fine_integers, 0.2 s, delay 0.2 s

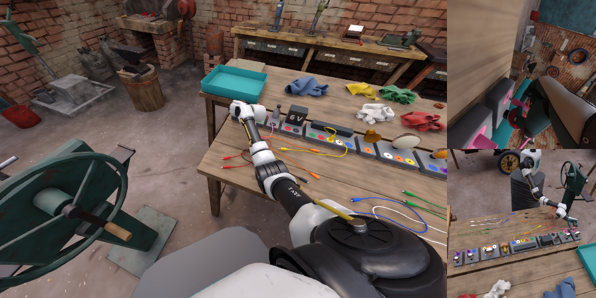R 736 -419 863, 70 -56 -44, 57 81 -12, 2, tips 20 34 106, 18 57 108, 6 45 63, -10 43 56, -22 42 51. Base. Camera 101 -36 1391, 57 -27 -78, -39 -92 3
73612,-41870,86341,5485,19890,-5044,199,1976,3405,10612,1850,5687,10780,630,4521,6294,-1014,4326,5613,-2229,4162,5061,0,0,0

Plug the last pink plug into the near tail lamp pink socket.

73200,-41602,85398,5491,19893,-5035,0,2021,4676,9927,2033,4602,10109,630,4476,6306,-1003,4304,5638,-2190,4161,5101,-3,-6,-5
